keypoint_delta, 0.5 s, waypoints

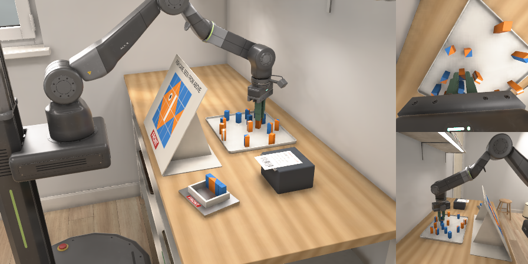R 207 597 1370, 0 100 0, -58 0 -82, 15. Base. Camera 650, -1 43 90, 100 3 0

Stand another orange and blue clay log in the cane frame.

R488456457498500498503501506 B500500500
